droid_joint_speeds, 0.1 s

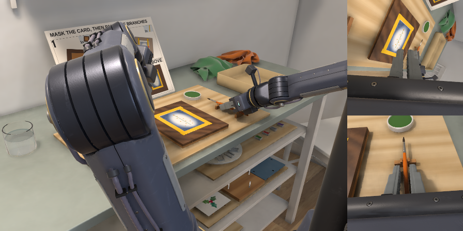R joints 42 25 46 110 75 -7 64, 591 -217 27, 80 27 -54, 32 -95 0, 15. L joints 22 -3 36 103 10 43 -128, 468 109 191, 56 -50 -66, 49 -44 75, 6. Torso joints 344. Base. Camera -265 373 506, 81 -37 -45, -41 -91 3

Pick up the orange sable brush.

[-0.01, 0.00, -0.01, 0.00, 0.01, 0.00, -0.01, 1.00, 0.00, 0.00, 0.00, 0.00, 0.00, 0.00, 0.00, 0.93, 0.000, 0.000, 0.000, 0.00]
